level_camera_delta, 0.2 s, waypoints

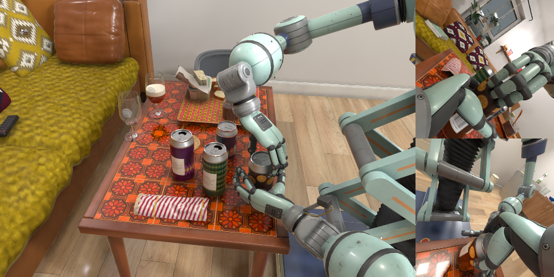R 145 508 585, -1 100 1, 70 1 -72, 56, tips 16 12 125, 21 80 125, 4 85 125, -13 81 122. L 142 556 598, -2 -1 100, 100 0 2, 96, tips 15 10 124, 21 -101 126, 4 -104 125, -12 -105 122. Camera 641, 1 60 80, 100 -1 0

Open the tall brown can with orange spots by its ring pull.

R500499500500500500485t501516498i499489499m500495499r501499500 L500500500t500500500i500497499
